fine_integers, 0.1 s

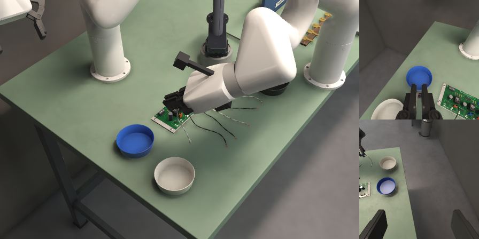R 342 -432 328, 57 42 -71, 65 -76 7, 89. L 379 -95 197, -13 -82 -56, -99 15 1, 7. Camera 1063 -24 897, -67 -6 -74, -7 100 -2
34202,-43186,32812,-25461,-9903,-10856,8899,37904,-9541,19666,14891,-17246,7834,705

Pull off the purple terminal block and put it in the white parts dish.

34202,-43191,32816,-25466,-9904,-10855,8900,42452,-9813,20374,16264,-16434,8561,37
